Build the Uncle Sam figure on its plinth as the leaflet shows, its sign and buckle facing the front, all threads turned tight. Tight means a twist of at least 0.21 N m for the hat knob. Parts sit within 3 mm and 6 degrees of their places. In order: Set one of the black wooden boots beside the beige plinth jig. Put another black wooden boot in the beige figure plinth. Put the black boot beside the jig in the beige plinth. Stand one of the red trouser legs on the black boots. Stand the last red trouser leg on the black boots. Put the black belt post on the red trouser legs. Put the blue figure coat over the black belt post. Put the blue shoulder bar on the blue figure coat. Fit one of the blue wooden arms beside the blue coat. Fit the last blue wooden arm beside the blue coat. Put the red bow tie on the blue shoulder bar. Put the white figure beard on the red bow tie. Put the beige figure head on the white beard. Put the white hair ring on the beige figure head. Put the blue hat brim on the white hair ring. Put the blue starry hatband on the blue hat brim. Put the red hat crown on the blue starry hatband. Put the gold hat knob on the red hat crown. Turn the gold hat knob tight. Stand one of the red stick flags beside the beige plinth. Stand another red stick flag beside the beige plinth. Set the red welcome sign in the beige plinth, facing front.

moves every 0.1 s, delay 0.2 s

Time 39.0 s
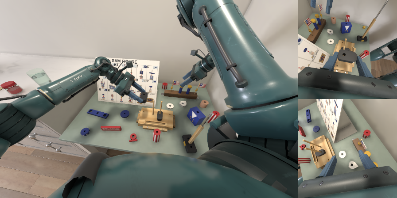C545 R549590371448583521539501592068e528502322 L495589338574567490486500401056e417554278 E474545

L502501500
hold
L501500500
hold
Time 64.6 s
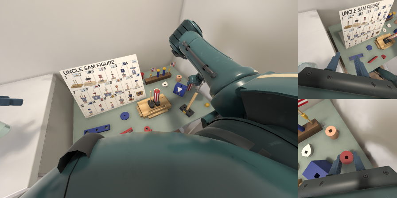C551 R578633389494585552599500512033e530536338 L393567297511582555598499481045e373531193 E471552

hold
R500491500
R499481500500499500500
R495471498500495500500
R492466496500490500500e494474495
R487462492500484500500e495472494
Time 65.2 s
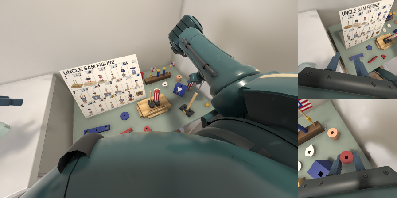C551 R578627389493585552599500513033e529533338 L393567297511582555598499481045e373531193 E471552

R483462490500480500500e495473493
R479464488500477500500
R477467486499476500500
R475471484499476500500
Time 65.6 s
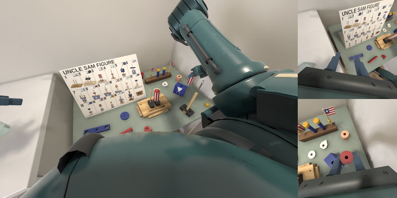C551 R572611386481585549593500536033e527522335 L393566297511582555598499481045e373531193 E471552

R473474484500475500500
R472477482500475500500
R471479481500475500500
R470482480500475501500e490486490
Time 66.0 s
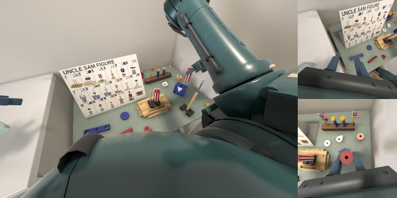C551 R561599379466585539575500566033e523514331 L393566297511582555598499481045e373531193 E471552

R469484479500474501500e489487489
R469487478499474500500e487490489
R468489477499475500500
R467491476500475500500
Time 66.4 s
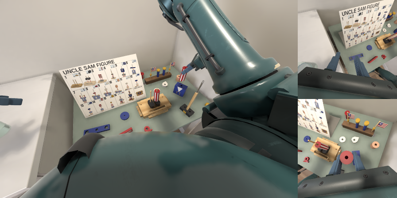C551 R549592370453585524546500589033e518508327 L393566297511582555598499481045e373531193 E471552

R467493476500475500500
R467495476500476500500
R466497476499476500500
R465498475499476500500
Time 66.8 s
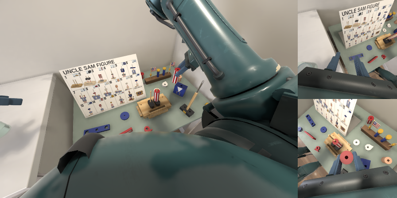C551 R535588360448585506511500599033e510506321 L394566297511582555598499481045e373531193 E471552

R465499475500477501500e480497481
R465502477500481501500e486490480
R468503480500485500500e493484481
R475503486500491500500e497486486
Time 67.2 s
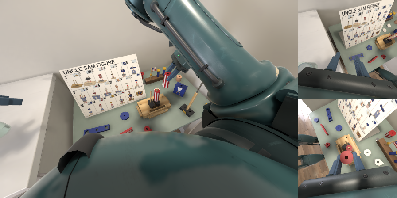C551 R521588350449585488478500597033e501505313 L394566297511582555598499481045e373531193 E471552

R483503492e499491491
R490502496e499496495
R495501498
hold
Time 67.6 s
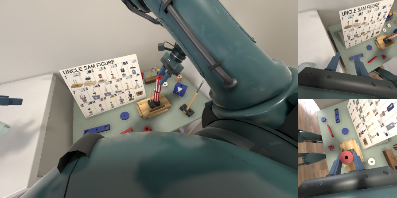C551 R512589344450585482467500594033e499500307 L394566297511582555598499481045e373531193 E471552

R499501500
hold
hold
hold
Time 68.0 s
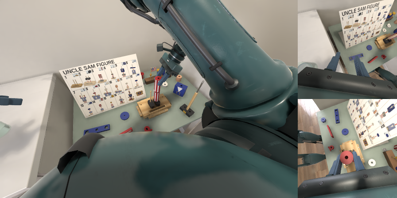C551 R511589344450585483467500595033e498500306 L393566297511582555598499481045e373531193 E471552

R491500501e502495498
R482501503e502492495
R478502504e500495495
R480505504e500498498
R488507503500500500500e504497502
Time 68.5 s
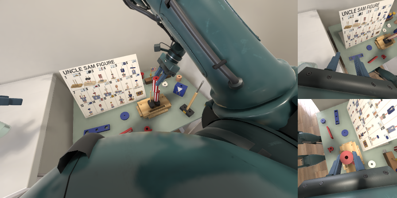C551 R507590344450585483467500595033e499498305 L393566297511582555598499481045e373531193 E471552

R496508501e506498505
R499507500e504501505
R500507500e502503504
R500505500
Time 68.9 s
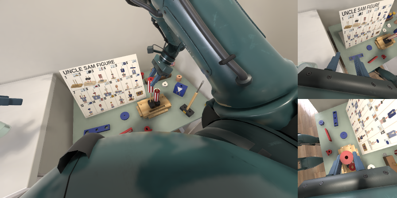C551 R502593345451585482467500594033e500497306 L394566297511582555598499481045e373531193 E471552

hold
hold
hold
R500508500
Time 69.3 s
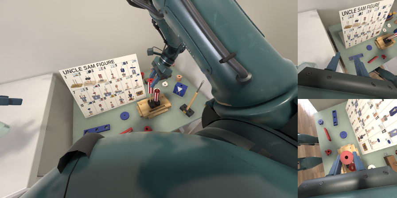C551 R501594345450585482467500594033e500498307 L393566297511582555598499481045e373531193 E471552

R500517500
R500527501
R500531501499500500500
R501534500
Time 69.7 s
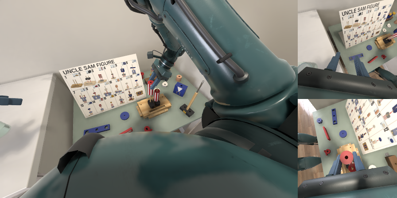C551 R501599345451585482467500594033e500500308 L393566297511582555598499481045e373531193 E471552

R501533500
R500528500
R500522500
R500516500
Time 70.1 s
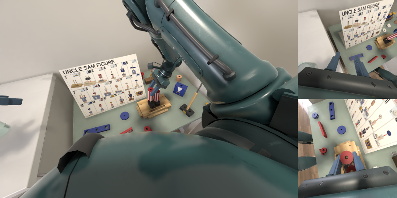C551 R502613345450585481467501594033e500508315 L394566297511582555598499481045e373531193 E471552

R500511500
R500505500
hold
hold
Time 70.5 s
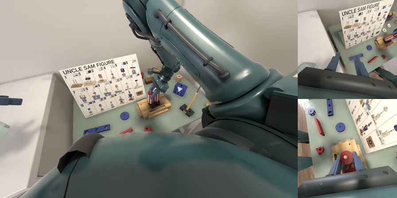C551 R501619345450585482467501594033e501513318 L393566297511582555598499481045e373531193 E471552

R500501500500500500512
hold
R500501500
hold
R502496500
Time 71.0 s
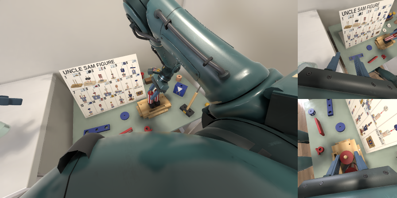C551 R502619345450585482467501594045e501514318 L393566297511582555598499481045e373531193 E471552

R506489502
R510483503
R512480504
R513476500
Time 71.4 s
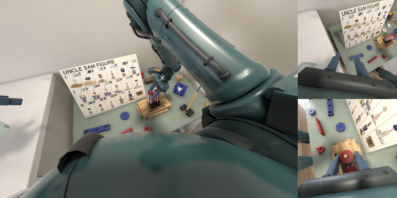C551 R503617346450585482467501594045e501512318 L393566297511582555598499481045e373531193 E471552

R513470494500499500500
R513472486501501498495
R513481478502506494500
R514496474502512491500
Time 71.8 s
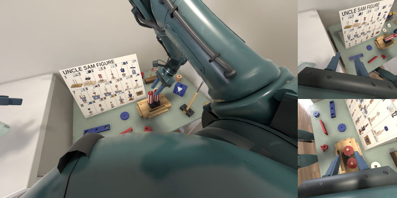C551 R508607346450585482467501594045e503506315 L393566297511582555598499481045e373531192 E471552

R514512473502517490500
R515526474501519490500e488506491
R516534476500519491500
R518537479500519494500
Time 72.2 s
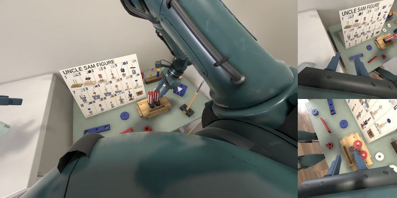C551 R514604336458590492482501598040e498500306 L394566297511582555598499481045e373531193 E471552

R519538482500519496500
R522537484500519498500e500536522
R524535485501520501500e504542526
R527531487502520504500e512546530
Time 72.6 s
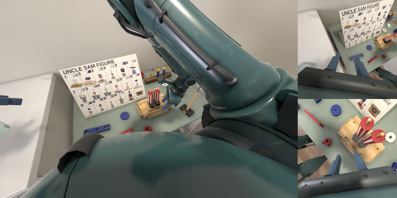C551 R521619327466594502510501600040e496508310 L394566297511582555598499481045e373531193 E471552

R530526490502520506500e516552528
R533519493504520508500e521557525
R536511496506520510500e527556523 Le500501499
R539502498507519511500e537549524
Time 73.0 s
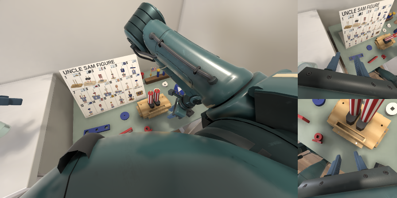C551 R532632321464592514538501593040e500528321 L393566297511582556598499481045e373531193 E471552

R540493500508518511500e543539522
R540485502508517510500e548528519
R540478504509516509500
R538473506509514508500
